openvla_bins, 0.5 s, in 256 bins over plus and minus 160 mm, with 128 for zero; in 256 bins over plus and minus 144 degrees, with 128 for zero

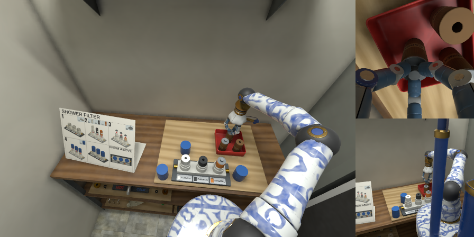R 312 68 893, -1 68 73, -80 44 -42, 13, tips 0 -14 147, 12 7 147, -13 7 147. Base. Head 5 47. Camera 820, 0 -68 -73

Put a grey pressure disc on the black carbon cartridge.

128 120 120 128 128 128 0 128 133 126 122 125 125 133 125 125 128 128 128 128 128
